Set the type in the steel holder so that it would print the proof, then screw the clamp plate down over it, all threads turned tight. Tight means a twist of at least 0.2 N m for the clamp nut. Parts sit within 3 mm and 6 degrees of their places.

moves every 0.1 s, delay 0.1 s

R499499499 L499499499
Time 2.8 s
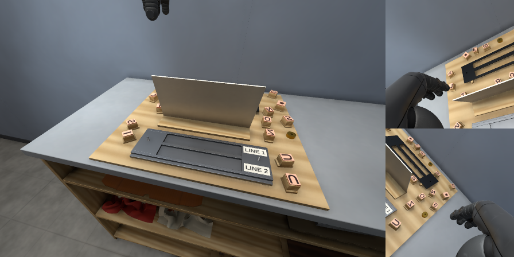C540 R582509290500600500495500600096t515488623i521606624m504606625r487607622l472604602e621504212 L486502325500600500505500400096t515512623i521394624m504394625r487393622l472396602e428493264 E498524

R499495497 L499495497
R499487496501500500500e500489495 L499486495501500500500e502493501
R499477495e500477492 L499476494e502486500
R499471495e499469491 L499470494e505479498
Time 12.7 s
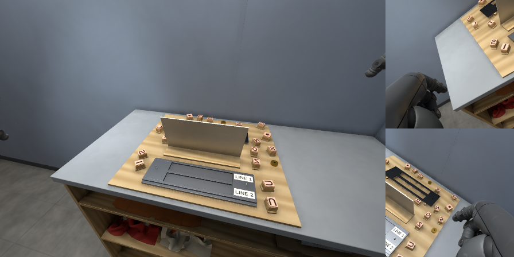C533 R575514304473596503508499600072t515488623i515606624m507544575r490540566l478539560e620508219 L396548302500600500487500401072t515512623i515394624m506457575r490460567l479461560e363548225 E498524

R487490496498510525500e504507489
R487488496498511528500e504508488
R488485495496511530500e504509487
R488482495495512533500e504509487
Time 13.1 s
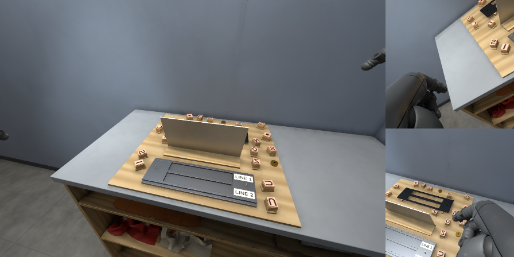C533 R568510302441581507521507598072t515488623i515606624m507544575r490540566l478539560e622510214 L396548302500600500487500401072t515512623i515394624m506457575r490460567l479461560e363548225 E498524

R489479495493512536500e505510486
R492477494491512538500e505512486 L500499501
R495474494490511541500e505514486
R498472494488511543500e505515486
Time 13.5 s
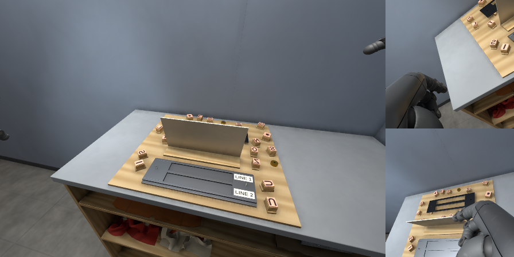C533 R562500300411544513528529591072t515488623i515606624m507544575r490540566l478539560e624514209 L396548302500600500487500401072t515512623i515394624m506457575r490460567l479461560e363548225 E498524

R502471494485509545500e506515487
R507471495483508547500e506516487
R513471495481507550500e506518487
R518472496479504552500e506519488
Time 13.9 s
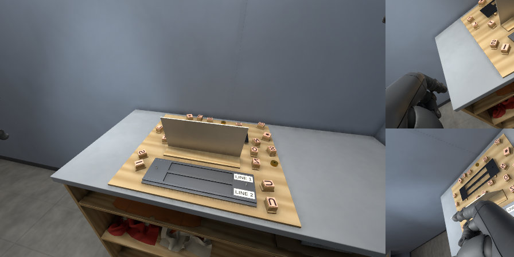C533 R562486298404486524511561579072t515488623i515606624m507544575r490540566l478539560e626521203 L396548302500600500487500401072t515512623i515394624m506457575r490460567l479461560e363548225 E498524

R522474497477502553500e506520490
R527478499475499554500e505520491
R531483500474496556500e505522491
R534488501473493559500e506523492
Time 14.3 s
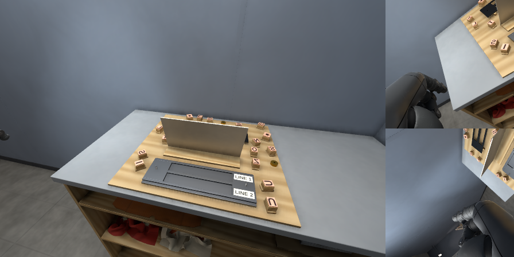C533 R572473297437434541461573556072t515488623i515606624m507544575r490540566l478539560e628528199 L396548302500600500487500401072t515512623i515394624m506457575r490460567l479461560e363548225 E498524

R536493503473491561500
R538497506476490559500
R538502510479491554500e504518498
R536509514481492549500e503514499
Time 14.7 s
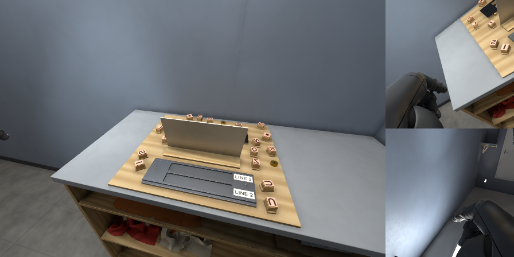C533 R589470299495425566408529526072t515488623i515606624m507544575r490540566l478539560e630538196 L396548302500600500487500401072t515512623i515394624m506457575r490460567l479461560e363548225 E498524

R534518517479493547500e502513498
R530526518478493546500e503514500
R525534519476492545500
R519543520474491545500
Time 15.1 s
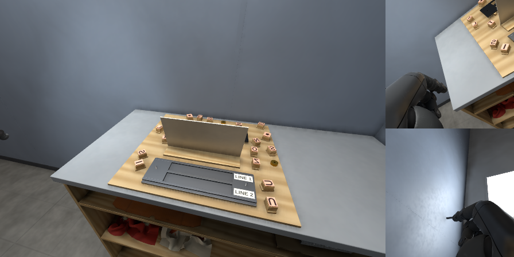C533 R606479306530464588409462516072t515488623i515606624m507544575r490540566l478539560e631544195 L396548302500600500487500401072t515512623i515394624m506457575r490460567l479461560e363548225 E498524

R512547521474489544500e504513506
R506548524473487544500e507515512
R500547526473485543500e507510516
R494545525474484543500e506507517
